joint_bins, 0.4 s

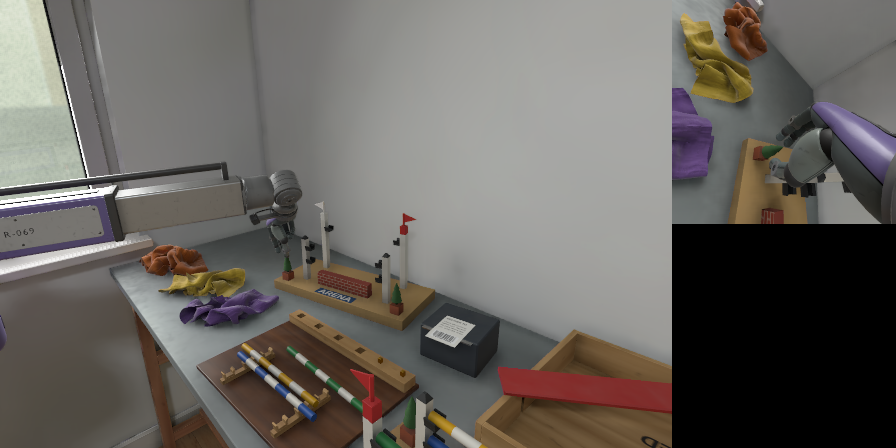R joints 32 91 221 39 -86 -99, 718 -274 124, 17 -5 -98, 45 89 3, 26, tips 15 27 122, 24 69 123, 6 68 123, -9 31 78, -18 32 70. Torso joints 609. Base. Camera -5 -992 512, 77 57 -30, 58 -81 -4

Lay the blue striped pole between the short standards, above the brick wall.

153 124 78 149 152 140 51 129 133 126 128 125 127 128 125 127 128 128 127 129 128 127 128 128 128 128
